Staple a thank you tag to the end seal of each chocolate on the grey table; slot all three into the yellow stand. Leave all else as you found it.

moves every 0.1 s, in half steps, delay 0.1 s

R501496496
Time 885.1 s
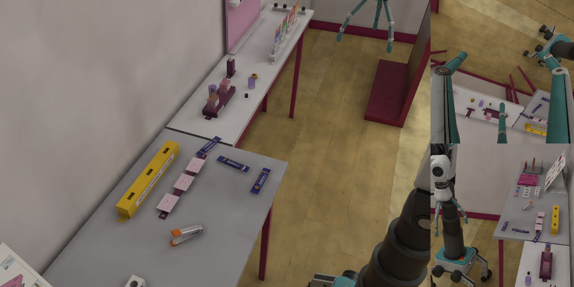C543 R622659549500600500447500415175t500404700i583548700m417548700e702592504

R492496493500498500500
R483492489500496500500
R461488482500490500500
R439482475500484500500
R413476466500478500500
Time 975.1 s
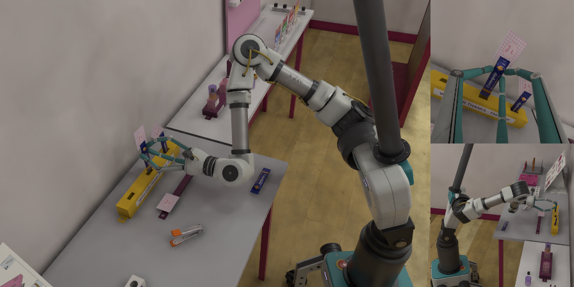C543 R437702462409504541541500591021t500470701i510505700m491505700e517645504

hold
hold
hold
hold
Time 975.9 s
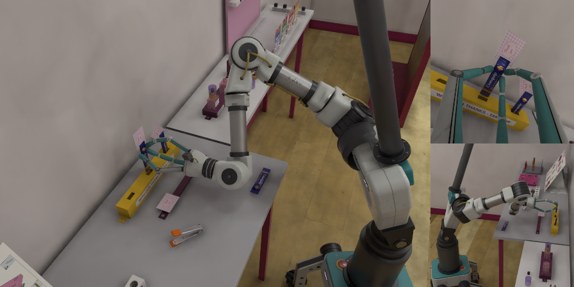C543 R436703462409501541541500591021t500470701i510505700m491505700e517646504

R499506504494496491500e504532546
R500504502e498530529
R503510497e492534518
R500516498e490532510
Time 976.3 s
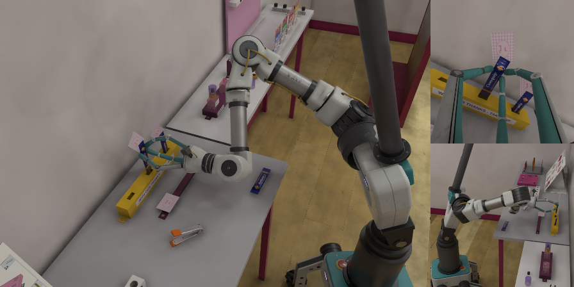C543 R436704463408508539539502592021t500470701i510505700m491505700e518650511

R502512498
R503508497
R503510495
R502512498
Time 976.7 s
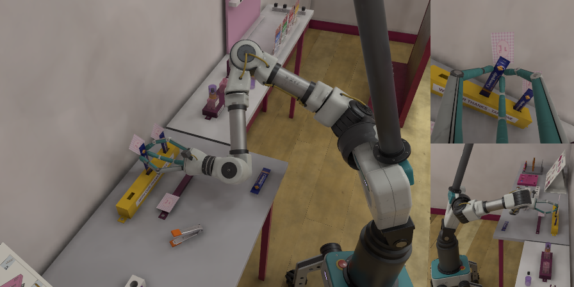C543 R436707463408508539539501592021t500470701i510505700m491505700e516654512

R503510497
R504510499
R503512497
R502512498
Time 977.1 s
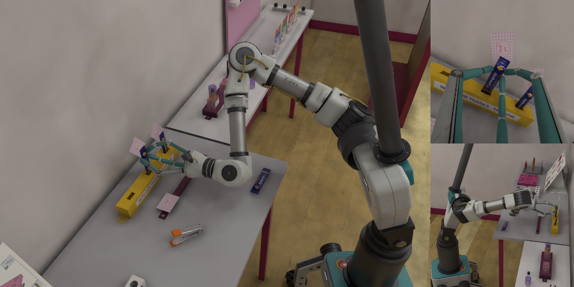C543 R436709463408508539539501592021t500470701i510505700m491505700e515655511

R502512498
R502510500
R504510499
R503510497
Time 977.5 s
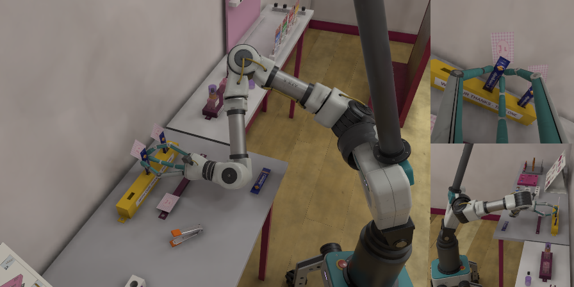C543 R436712463408508539539501592021t500470701i510505700m491505700e515657511

R503510497e493526506
R502510498e494530510
R502512500e495534513
R502510498e494532510
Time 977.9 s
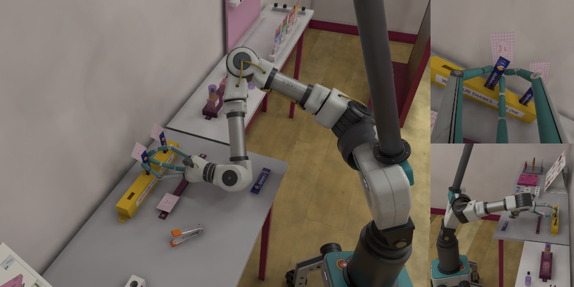C543 R436714463408508539539501592021t500470701i510505700m491505700e514660511

R503510497e495524505
R502510498
hold
hold
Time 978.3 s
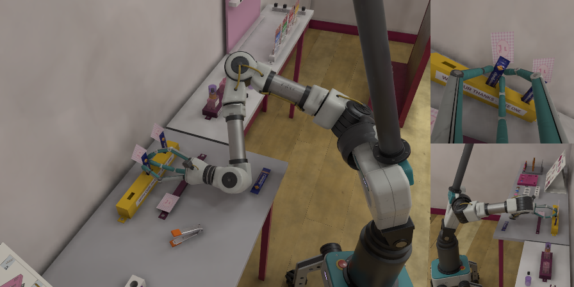C543 R436716463408508539539501592021t500470701i510505700m491505700e513663512

hold
hold
hold
Rt500494500i504503500m496502499
Ri504502499
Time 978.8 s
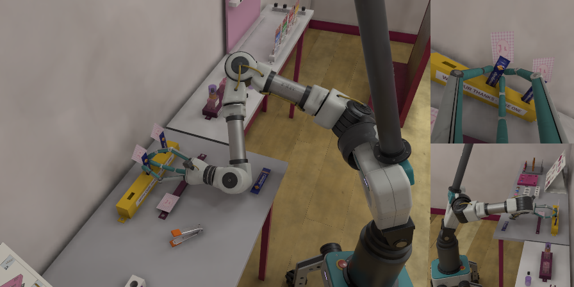C543 R436716463408508539539502592022t500470701i510505700m491505700e513664512

Rt500494500
Rt500494500i503501500m495503501
Rt500498499i501502501m497502501
Rt500501499
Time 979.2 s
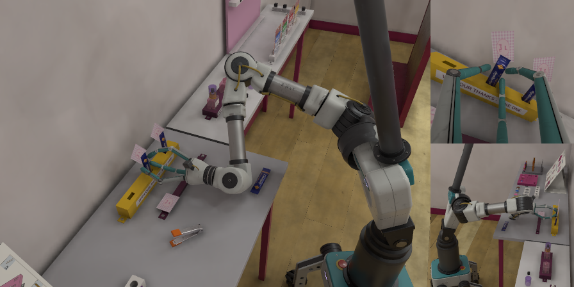C543 R436717463408508539539501592035t500461701i515507699m486508699e513664512

Rt500503499i500501500
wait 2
R507496496i500501500
R515492493
R530486487498502500500
R540480479496504499500
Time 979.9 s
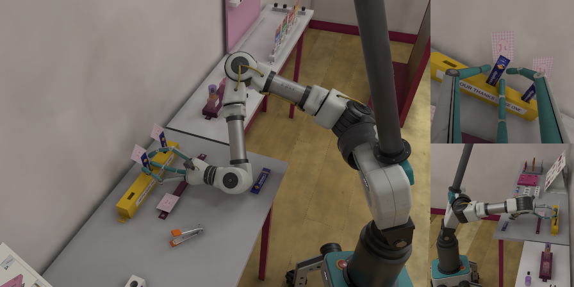C543 R437716462408508539539501592034t500464700i515509700m485508700e513664512

R547478471487510495500
R546478465479518490500
R535482466468528487500e487488460
R525488464462534484500e488474447
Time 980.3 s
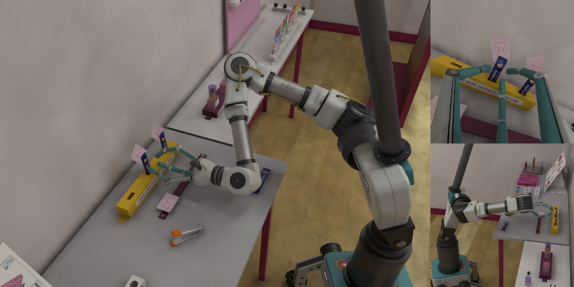C543 R444714459411514543544506590034t500464700i515509700m485508700e512664509

R515490464455538483500e492466446
R512494462453540482500e497462451
R509496465451540480500e504454454
R507496468451540480500e512444461
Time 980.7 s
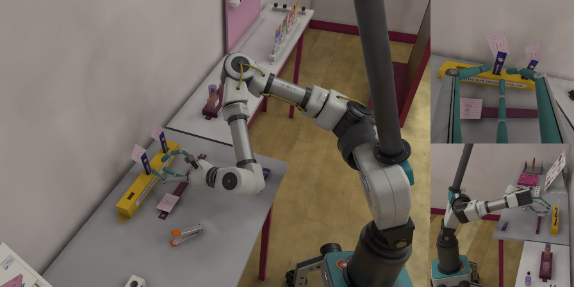C543 R448714454423534555563522575034t500464700i515509700m485508700e510658500

R508498470450540478500e517440467
R506500470452540478500
R504500471451540480500
R504500471451538480500
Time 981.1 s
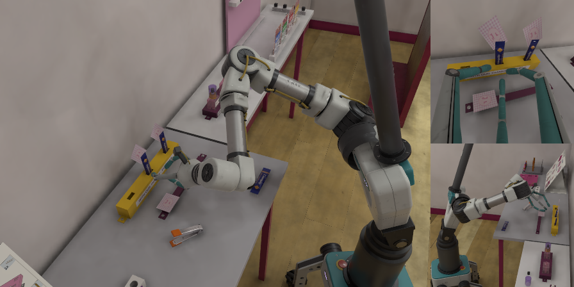C543 R450715449443559557582531549034t500464700i515509700m485508700e512649494

R502500473451540480500
R503500475453540480500e516466497
R503502475453540480500e514470499
R505498474451540482500e511484512
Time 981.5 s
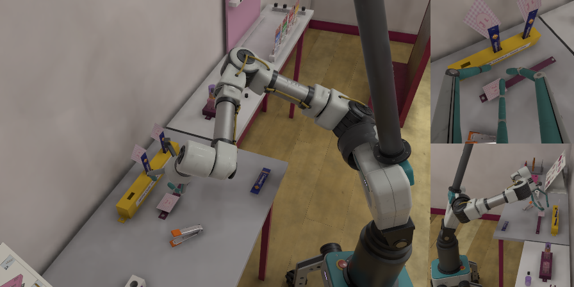C543 R452718443465581548594530518034t500464700i515509700m485508700e512649494

R505506476451540480500e495522526
R502508479451540480500e493532532
R504508481453538482500e494534536
R504510481455536481500e496532536
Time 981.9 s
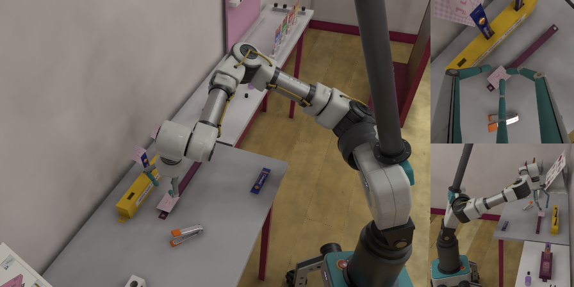C543 R453720438485595528597520487034t500464700i515509700m485508700e513648497

R503516485460532484500e496534536
R502522489468526487500
R503518493478518493500
R503516495489510496500
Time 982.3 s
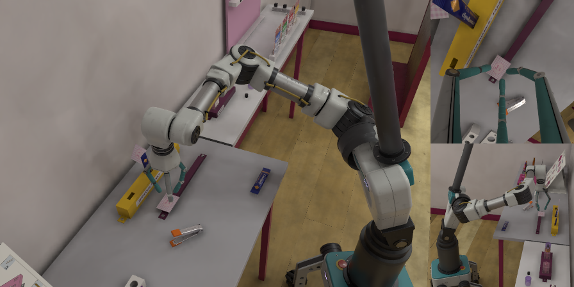C543 R454723434498600505593504464034t500464700i515509700m485508700e513653503

R503510495
R503504495498502498500
hold
hold
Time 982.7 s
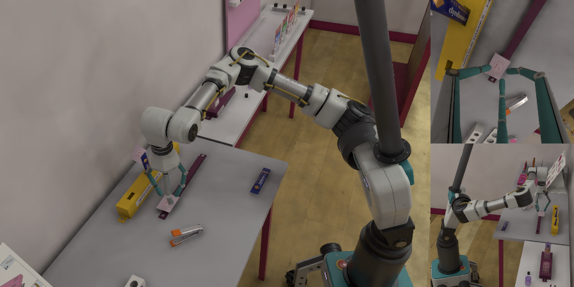C543 R455726433500600500592500460034t500464700i515509700m485508700e513655505

hold
R502502500t500505500i513507500m488507500
R502508500t500499500i518510500m483510500
R502518500t500492500i520511500m480512500
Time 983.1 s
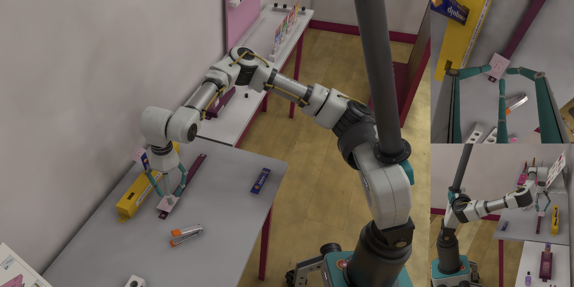C543 R455726433500600499591500460037t500465700i517510700m483510700e513656505

R502526500t500485500i517509500m483510500
R502532500t500485500i514508500m486508500
R502532500502498502500
R502526500
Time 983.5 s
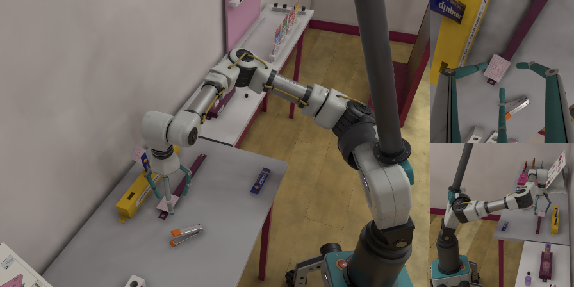C543 R455730433500600499591500460082t500452700i541523700m459523700e512658506

R502518498
R502508498500500500500
hold
hold
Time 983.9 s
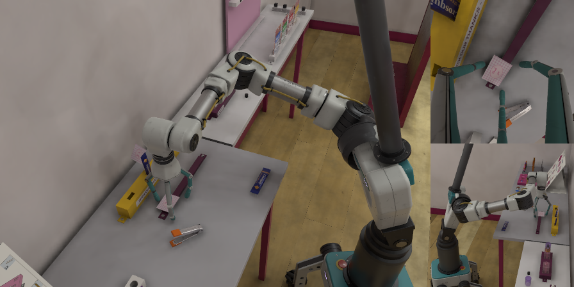C543 R455734433500600500592500460091t500448700i545526700m455526700e511660506

hold
Rt500508499i491495499m509495499
hold
Rt500506500i492495500m508495500
Ri494496500m506497500
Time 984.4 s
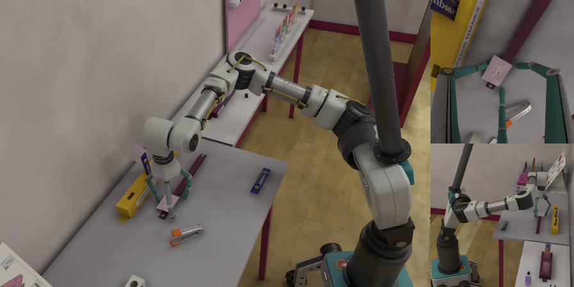C543 R455734433500600500592500460074t500455699i537522699m463521699e511660506

Ri494497500m506497500
Ri494497500m506497500
Ri494497500m506497500
Ri495497500m505497500
